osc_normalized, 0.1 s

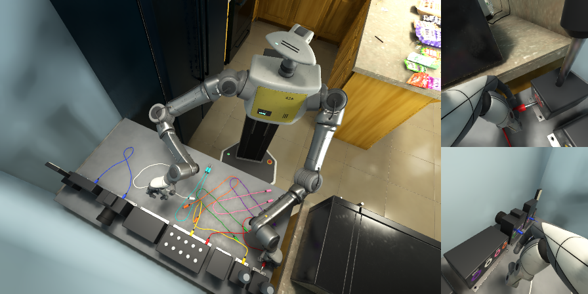R 599 -485 162, 38 1 -93, 0 -100 -1, 10, tips 17 32 122, 18 70 123, 7 46 80, -11 43 71. L 770 89 50, 20 -29 -93, -25 -94 24, 0, tips 18 -42 122, 22 -64 124, 7 -49 67, -11 -46 60. Base. Camera 821 -169 1229, -47 -6 -88, -19 98 4

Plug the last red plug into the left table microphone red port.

[0.000, 0.000, 0.000, 0.000, 0.000, 0.000, 0.81, 0.000, 0.000, 0.000, 0.000, 0.000, 0.000, 0.000, 0.000, 0.000, 0.000, 0.000, 0.000, 0.006, -0.002, -0.001, 0.001, 0.015, 0.007, 0.99, 0.000, 0.000, 0.000, 0.002, 0.009, -0.007, 0.000, 0.000, 0.000, 0.000, 0.000, 0.000, 0.000, 0.000, 0.000]
